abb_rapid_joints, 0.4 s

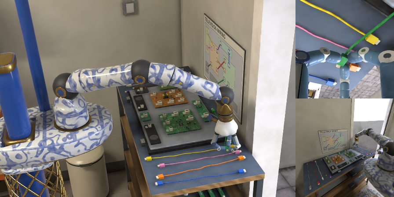R joints 29 69 15 47 -15 61 -13, 662 -252 33, 7 -1 -100, 100 -7 7, 14, tips 0 -16 132, 13 7 132, -13 8 132. Torso joints 590. Base. Camera 124 -1533 1053, 15 86 -49, 98 -21 -6
MoveAbsJ [29.0,69.3,15.4,46.8,-15.4,61.3,-13.1], vmax, fine, tool0;
g_MoveTo 14.5;
Set_thumb [0.0,-15.6,132.0];
Set_index [12.9,6.9,131.9];
Set_middle [-13.4,7.6,131.8];
Set_torso [590.4];
Set_base [0.0,0.0,0.0];

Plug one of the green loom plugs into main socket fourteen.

MoveAbsJ [35.2,67.4,14.5,52.0,-14.9,58.3,-15.7], vmax, fine, tool0;
g_MoveTo 0.3;
Set_thumb [0.0,-11.9,130.0];
Set_index [8.4,3.9,129.1];
Set_middle [-9.2,4.2,129.5];
Set_base [0.0,0.1,0.0];
